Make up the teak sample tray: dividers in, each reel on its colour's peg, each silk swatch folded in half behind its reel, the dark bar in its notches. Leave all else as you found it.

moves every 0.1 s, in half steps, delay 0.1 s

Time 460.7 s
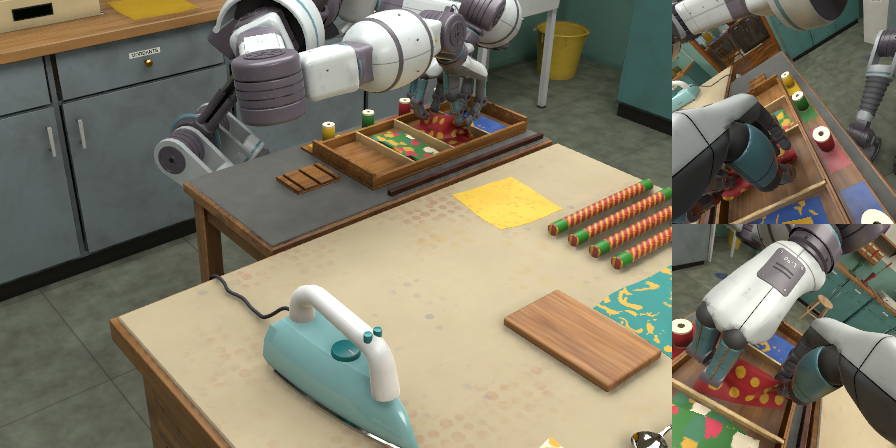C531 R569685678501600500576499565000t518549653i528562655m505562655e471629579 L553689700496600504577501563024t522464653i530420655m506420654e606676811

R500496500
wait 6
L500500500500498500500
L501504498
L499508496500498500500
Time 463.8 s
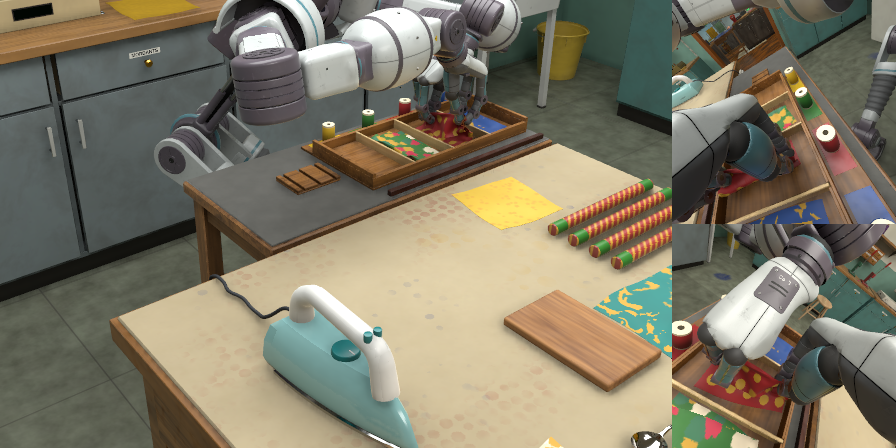C531 R569684678501600500576499565000t518549653i528562655m505562655e470629579 L553691698496600504575500566000t521453655i531436655m506437655e606678810

Lt503478492i499516494m500507496
Lt504471489i499519492m501509495
hold
hold
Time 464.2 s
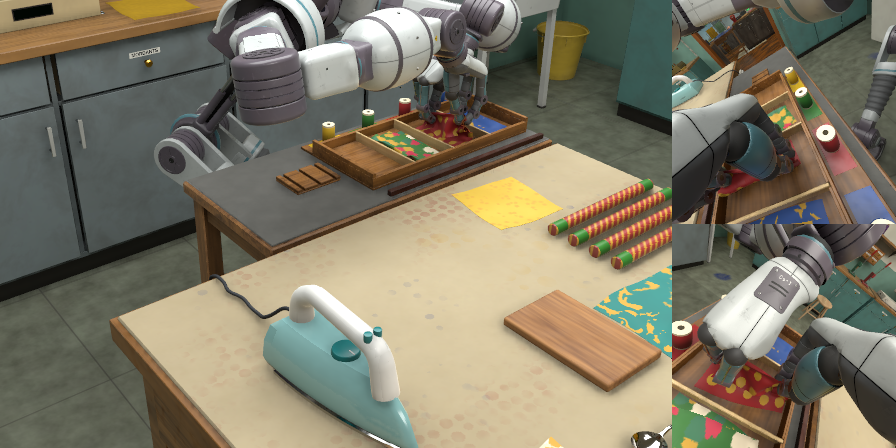C531 R569684678501600500576499565000t518549653i528562655m505562655e470629579 L553691698496600504575500566000t521452654i536440654m506439654e606678810

Li492512495
Lt504474490
Li492513494
Li495515493
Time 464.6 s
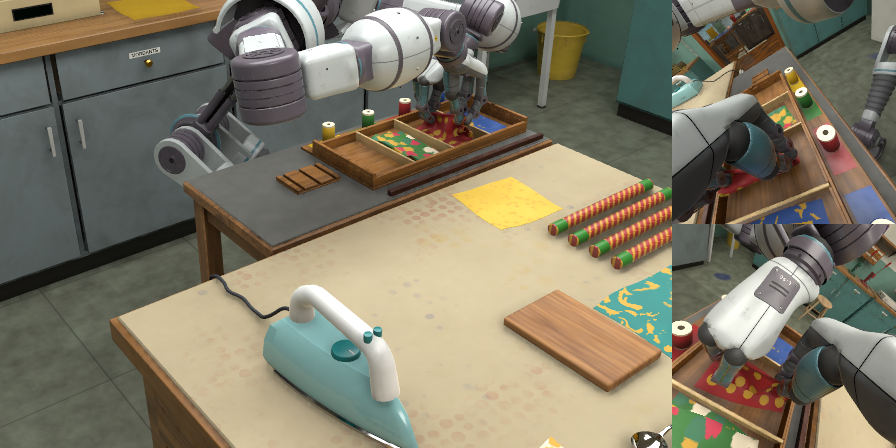C531 R569684678501600500576499565000t518549653i528562655m505562655e470629579 L553691698496600504575500566000t519450653i533439654m506437655e606678810

hold
hold
hold
R501500498 L500496500i493510495
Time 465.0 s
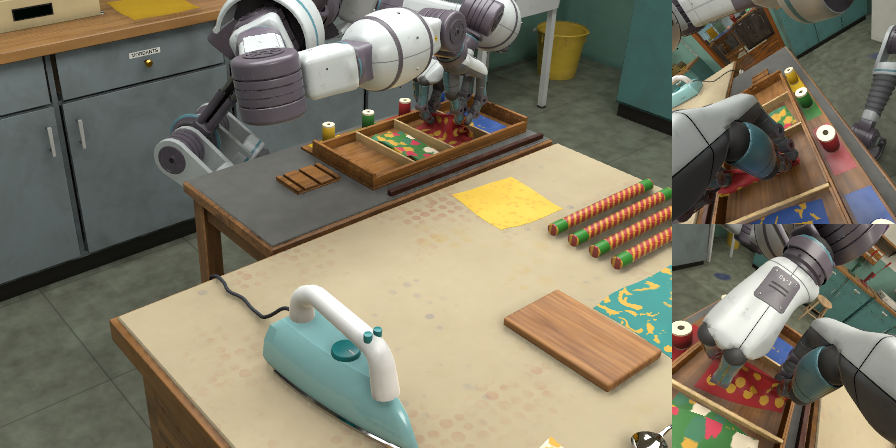C531 R569684678501600500576499565000t518549653i528562655m505562655e470629579 L553691698496600504575500566000t518450653i536443653m506435655e606678810

R501498498 L500492500
L499488502i494511495
L499488502500502500500i496514494
L499488502
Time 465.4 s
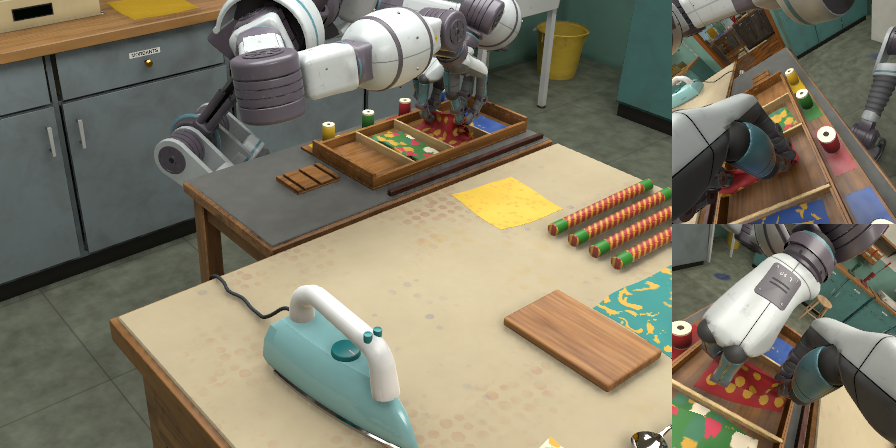C531 R569684678501600500576499565000t518549653i528562655m505562655e470629579 L553689698496600504575500566000t517449653i533441654m506435656e606677810

R499500497 L497490501
R499498497 L497490501
L497490501500502500500
L500492500
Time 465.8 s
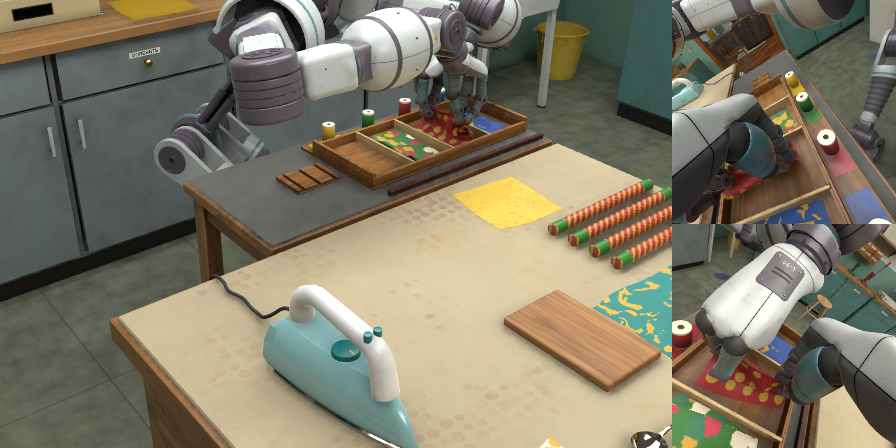C531 R569684677501600500576499565000t518549653i528562655m505562655e470629578 L552687698496600504576500566000t517449653i533441654m506435656e607675809

Le501492503
hold
hold
hold
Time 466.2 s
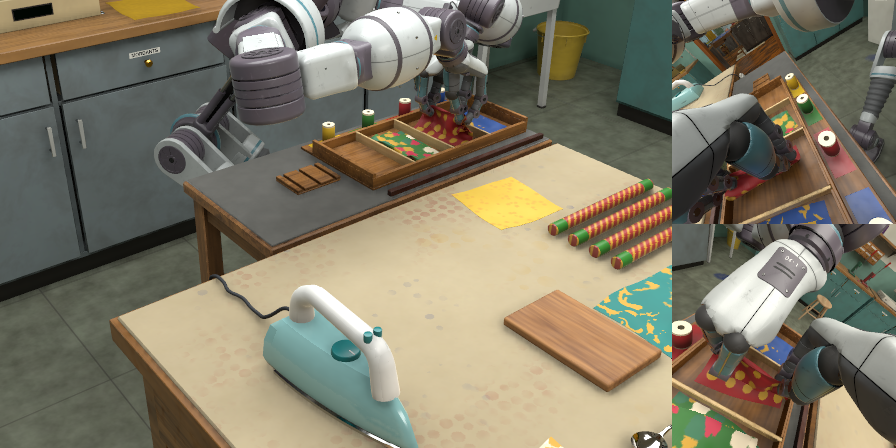C531 R569684677501600500576499565000t518549653i528562655m505562655e470629578 L552687698496600504576501565000t517449653i533441654m506435656e607674810

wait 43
R500498500 L498496499
R499494497 L498492499
R497488497500502500500 L498486499500502500500
R495484496500504500500 L496480499499504502500
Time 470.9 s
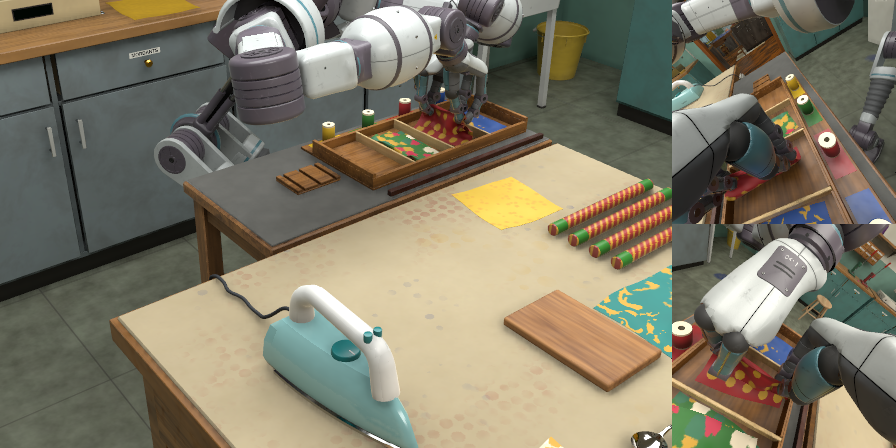C531 R569682677501600500576499565000t518549653i528562655m505562655e469629578 L552685698496600504576500565000t517449653i533441654m506435656e607674809

R493480496500504500500e490502499 L495472496501504503500
R493476496500504500500e490502499 L495468496502504501500
R492474493500504500500e489498501 L494468494502504501500
R490472493500504500500e484496499 L491468495502504501500
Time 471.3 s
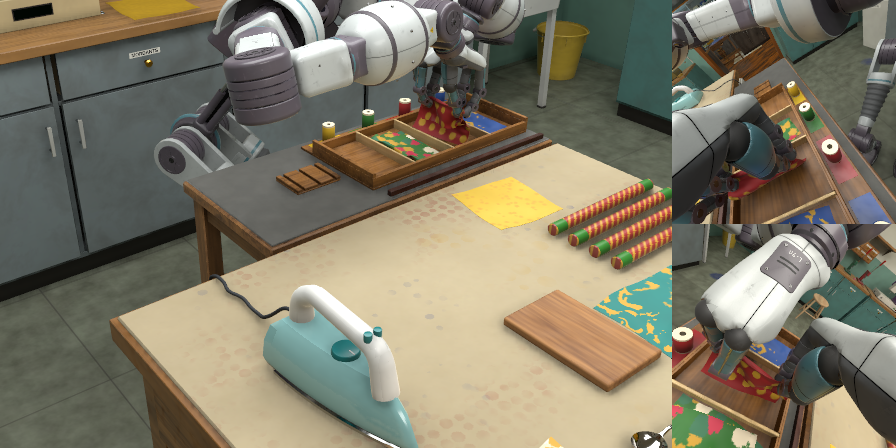C531 R567678676501600501578499562000t518549653i528562655m505562655e467628578 L551679697495600504578501562000t517449653i533441654m506435656e608670805

R487472489e483500501 L490468493
R485470489499502502500 L486468491500502500500
R483470486 L483470488
R479470485 L481470488
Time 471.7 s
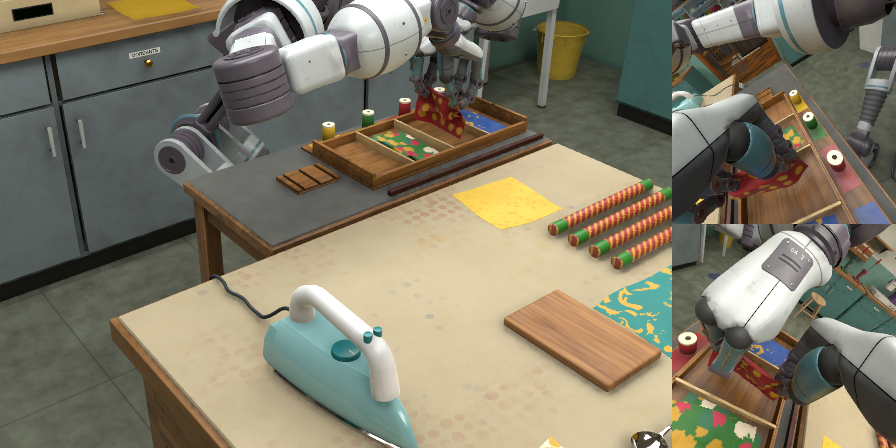C531 R564672674501600500579499561000t518549653i528562655m505562655e463628578 L548673696495600505579501561000t517449653i533441654m506435656e609666801

R476474484 L478474485499500502500
R472480481499500502500 L474480481
R470488476497500503500 L471488478499500504500
R469492473497500503500 L468494475497500503500e500494473
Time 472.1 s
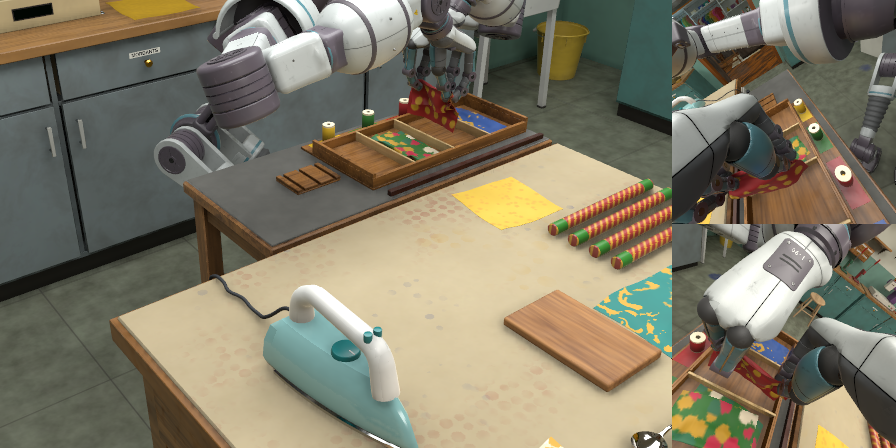C531 R559667670500600500579500561000t518549653i528562655m505562655e456630578 L543668692494600505579502561000t517449653i533441654m506435656e609664795

R468496475497500503500 L468500475497500503500
R467500477496500505500 L467502477497500503500
R473506479496500505500 L471508478496498505500
R480512483496500505500 L480514483496498505500
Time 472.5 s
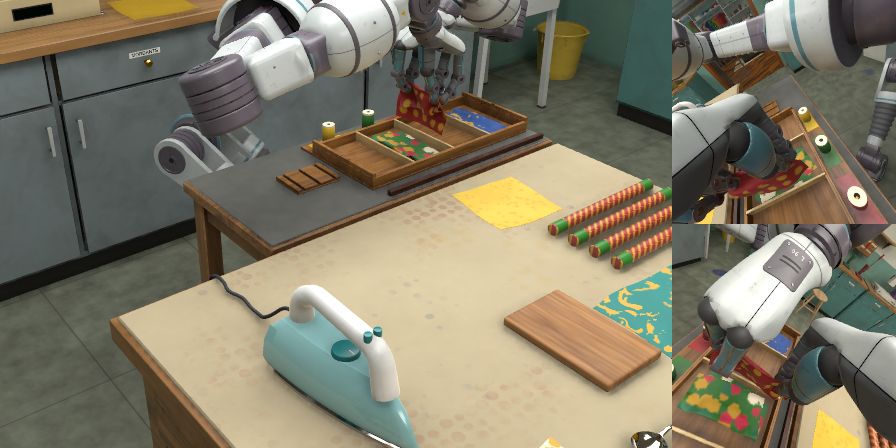C531 R552667665497600498579503561000t518549653i528562655m505562655e449634578 L536669687492600502579505561000t517449653i533441654m506435656e609664789

R488518490496500505500 L488520492496500505500
R495522496496500505500 L494524498496500505500
R502526501 L501526503
R507526504497500503500 L505524504497500503500
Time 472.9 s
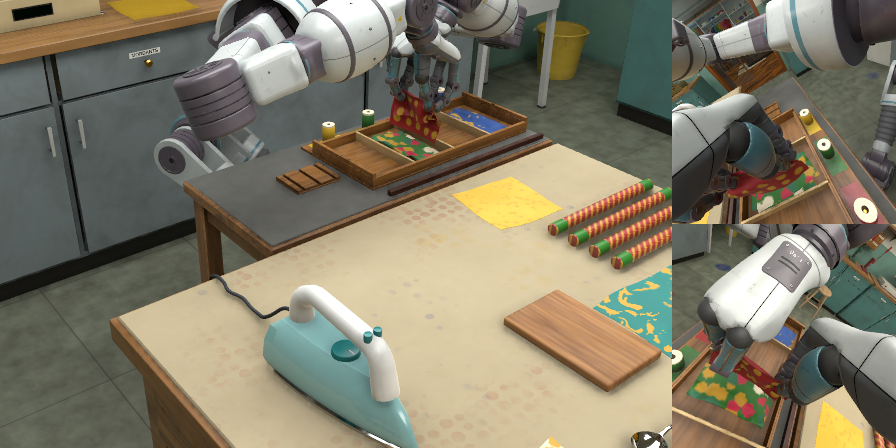C531 R550672664494600495579507561000t518549653i528562655m505562655e448635578 L535673686489599501578509561000t517449653i533441654m506435656e608669790

R510524507 L508522507
R513522511499500502500 L512522510
R515522511 L515520511
R515520511 L513520511
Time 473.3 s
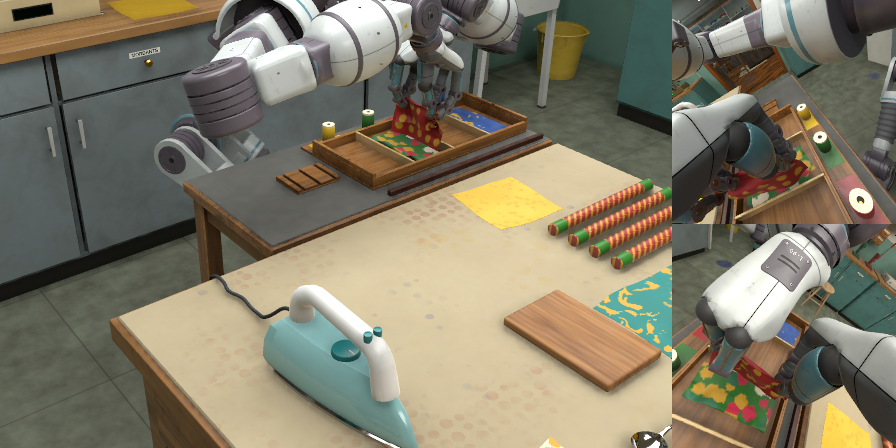C531 R553677665493600495579509561000t518549653i528562655m505562655e452633578 L537678687488599500579510561000t517449653i533441654m506435656e608674794

R515520511498500499500 L513518511497500501500e498510527
R515520511 L513518511e498510527
R515518513 L515516513500500500500
R515516513e523502499 L515516513
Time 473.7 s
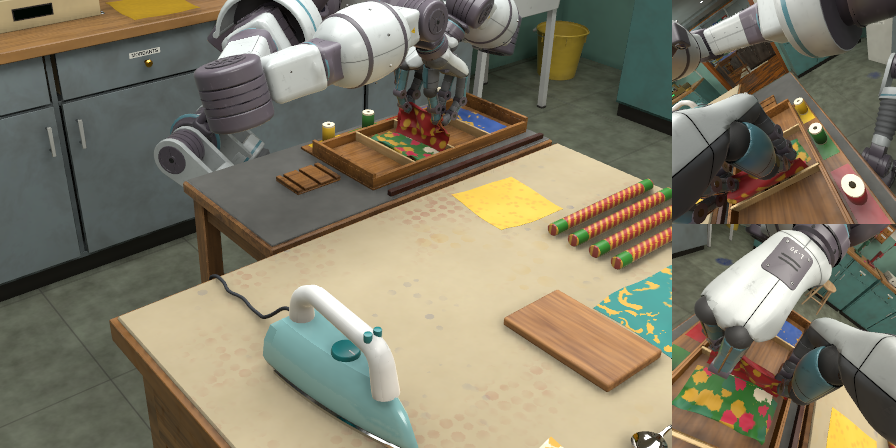C531 R556681668493600494579510561000t518549653i528562655m505562655e457632578 L540681689487599499578511561000t517449653i533441654m506435656e607676799

R515514511503500499500 L517514512503500499500
R517514512 L517514512
R517514514501500498500 L515514513501500498500
R517512514501500496500 L515512513501500498500
